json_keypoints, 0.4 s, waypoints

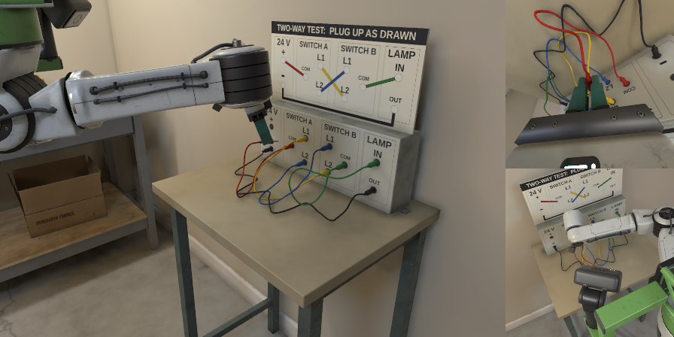R 911 49 149, 29 -20 -94, 54 84 -1, 12. Base. Camera 249 -712 499, 58 71 -40, 77 -63 -2
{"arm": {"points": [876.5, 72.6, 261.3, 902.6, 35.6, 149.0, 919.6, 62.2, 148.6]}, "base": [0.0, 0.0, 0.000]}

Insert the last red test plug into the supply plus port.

{"arm": {"points": [930.7, 155.8, 261.8, 971.2, 141.1, 149.4, 973.3, 161.0, 149.3]}, "base": [-0.1, 0.0, 0.000]}
